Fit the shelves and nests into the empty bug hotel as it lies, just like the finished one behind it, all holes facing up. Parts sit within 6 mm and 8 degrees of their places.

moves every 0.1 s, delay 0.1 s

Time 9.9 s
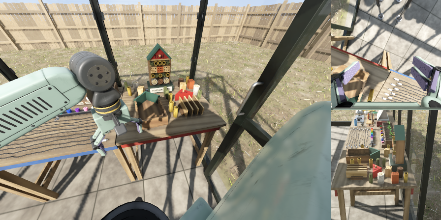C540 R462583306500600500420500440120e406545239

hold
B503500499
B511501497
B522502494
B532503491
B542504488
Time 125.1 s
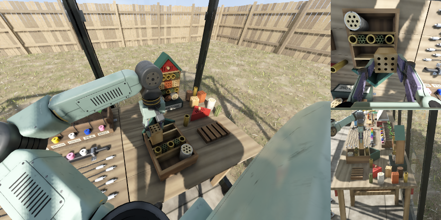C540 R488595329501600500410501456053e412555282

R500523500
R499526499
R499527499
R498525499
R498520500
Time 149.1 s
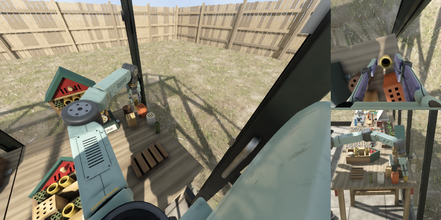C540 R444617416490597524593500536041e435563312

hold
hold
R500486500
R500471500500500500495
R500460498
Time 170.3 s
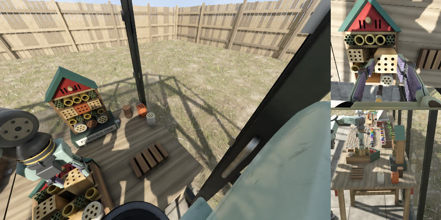C540 R423601283499600500576501566053e417555194

R501526501
R502525501
R501521501
R501515500
R500508500
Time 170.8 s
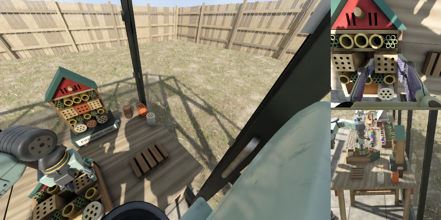C540 R424614284499600500576501565053e415561194

hold
R500500500
hold
R500500500500499500510
R500500500500499500508
hold
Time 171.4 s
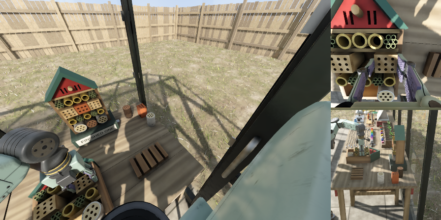C540 R424616283499600500575501566054e415562194

hold
R500498500
R500487501
R501476504
R506475518
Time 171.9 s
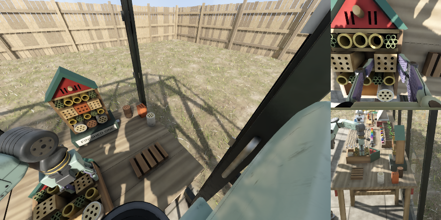C540 R424613284499600500575501566061e415560194

R511481534500501500503
R515490548
R517497555
R518500557
R518501558
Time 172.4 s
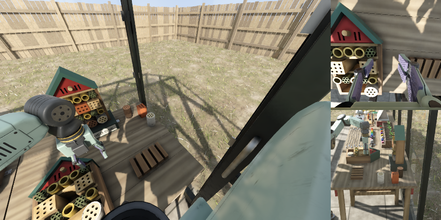C540 R430605303499600500576501565064e408550217

R518501560501501499500
R518500560e499497564
R518500559e501506564
R518500559e502517564
R517501560501501500500e508515563
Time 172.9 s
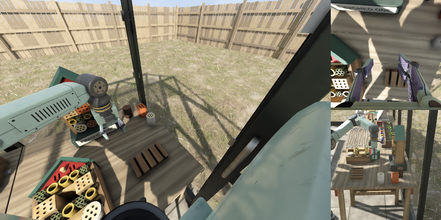C540 R440605335499600499576501565064e406547252

R516502560e515507559
R516501559e520504555
R516501559
R515501559501501500500
R514501559
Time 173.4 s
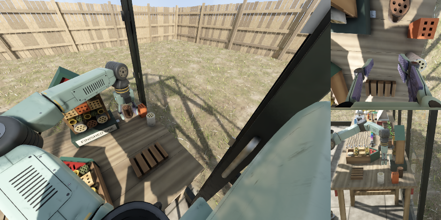C540 R449605368500600499577501564064e415552285

R514501559
R513503553
R510508541e533505533
R505513525
R501510512
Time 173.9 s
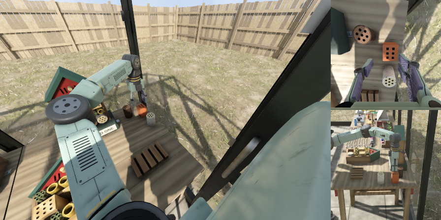C540 R456606396500600499577500563064e434555309

hold
hold
hold
R499509500
R500517500500501500500
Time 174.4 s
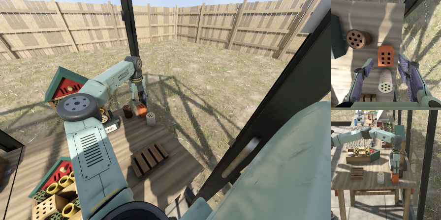C540 R457608399500600500577500563064e436556312

R500520500
R500517499500500500479
R500511499
R499504500
hold
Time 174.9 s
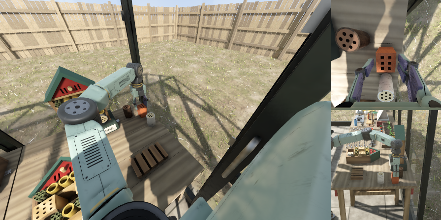C540 R457617399500600500578500563059e435560311

R500500500
hold
hold
R500500500500500500492
hold
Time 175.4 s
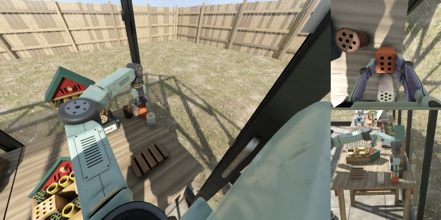C540 R457617399500600500578500563048e435560311

hold
R500486500
R500472499
R500459498
R499456495
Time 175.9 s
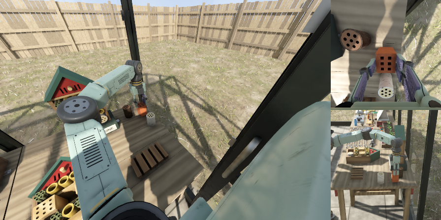C540 R457611399500600500578500563048e435557311

R496456489500501500500
R492460480500504500500
R488467465500509500500
R483475452500513500500
R480486444499517500500
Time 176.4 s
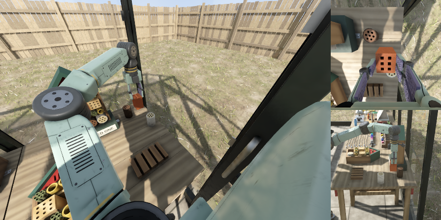C540 R454590389499600501582500557048e432546303

R479494440499520500500
R479499439499523499500
R478500438499524499500
R478500439499524500500
R479500439499525500500
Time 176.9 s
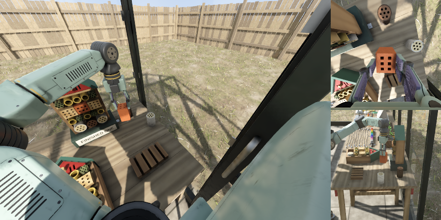C540 R443586358500600501597500523048e412544274

R479500438499527500500
R478499439499527500500
R478500439499526500500e493509438
R478500439499525499500e501501433
R479499440499524499500e507501433
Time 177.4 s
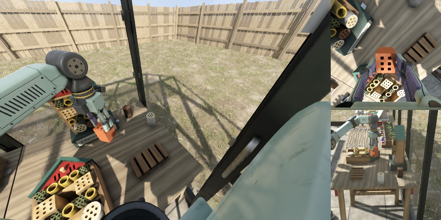C540 R431586324499600502597501475048e404550241

R479499439499524500500e514499432
R478500439499523500500e522496431
R478500439499521500500e528496432
R480500443500518500500e531499440
R482501449500515500500e532500448
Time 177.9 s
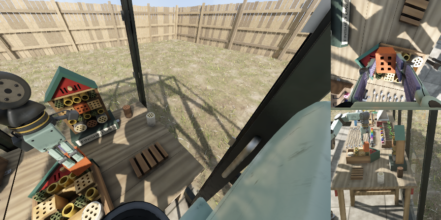C540 R420586291500600501577501437048e413550204

R487508463499510500500e523504465
R493514480499505500500e511508481
R497511493
R499503498500501500500
hold
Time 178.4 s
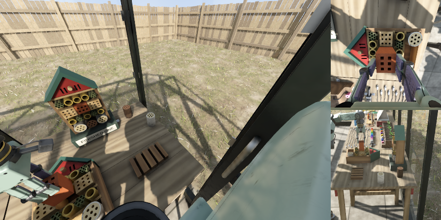C540 R414591274500600501566501425048e424552187

hold
R499507500
R499514500
R500517500
R501519500
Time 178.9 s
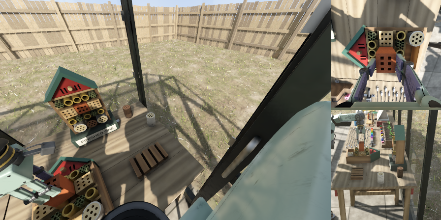C540 R414594274500600501566501425048e423554186

R500523500
R500525500
R500525500
R500523501
R500520500
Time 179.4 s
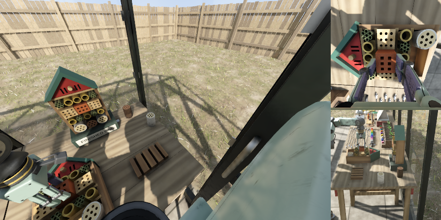C540 R414607274500600501566501425048e422561185

R500515500
R500508500
hold
hold
R500500500500500500510
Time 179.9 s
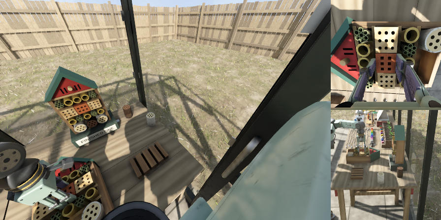C540 R414614275500600501566501425048e422564185

R500500500500500500504
R500494500
R500484500
R500478507
R501477518
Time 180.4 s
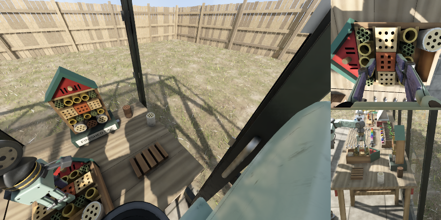C540 R414611274500600501566501425053e422563185

R501482525
R501492525
R500498518
R500500509
hold
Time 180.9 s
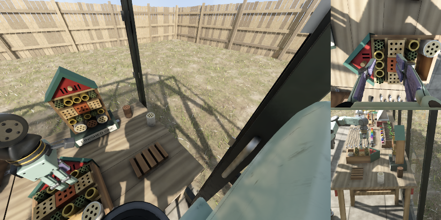C540 R414604285500600501566500425053e416556196

hold
B499500500
B490501500
B475502500
B462504500
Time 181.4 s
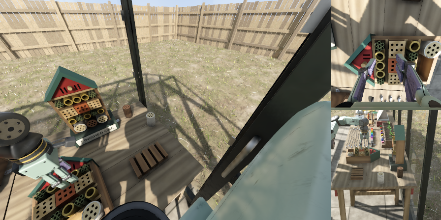C541 R414604286500600501566500425053e416556195

B459504500
B467504499
B482502499
hold
hold
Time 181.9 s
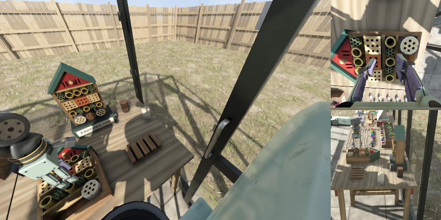C540 R414604286500600501566501425053e415556196

hold
hold
hold
hold
R503500513500498500517
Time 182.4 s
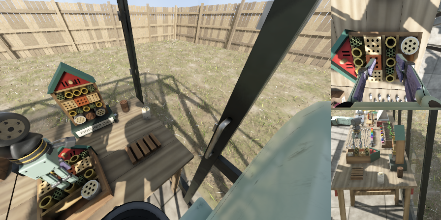C540 R414604286500600501566501425053e415556196

R506500528501495500500
R509501543502491501500
R511501554503488501500
R512500559503486501500
R512500561504484500500
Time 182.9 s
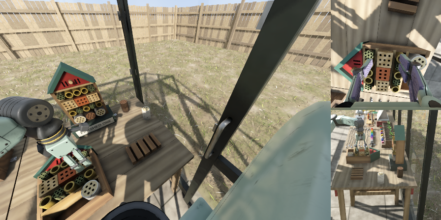C540 R417604303499600503574503433070e409551212

R513500561505483500500e488501557
R513500560505482501500e490508557
R513501561505481500500
R512501561505481500500
R512500560506481500500
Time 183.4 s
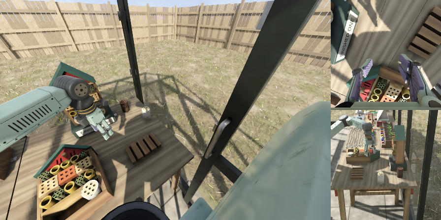C540 R424604336497600509592506461070e404550243

R513500561506481499500
R512500561506481499500
R512501560506481499500
R513501562506481499500
R511500562506482499500
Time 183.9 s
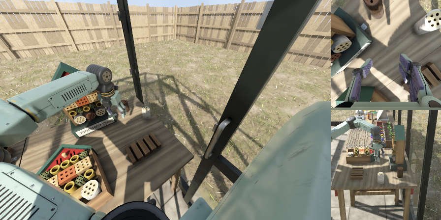C540 R431605369494599516600506496070e410548272

R505500561506483498500
R496500559505485498500
R482501554505487499500
R471502548505488499500
R472508534504491499500
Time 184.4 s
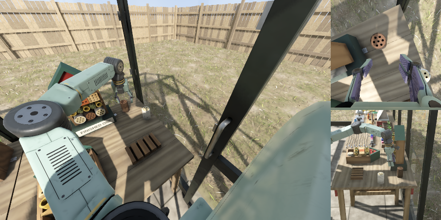C540 R432605398492597521597502524070e424553298

R482514519502495500500
R491511508
R496504502
hold
hold
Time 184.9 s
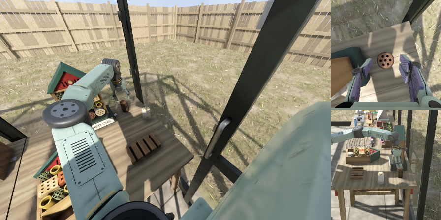C540 R423609411491597524594500535070e430558307

hold
hold
hold
R499500500
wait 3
R500508500
R501517500
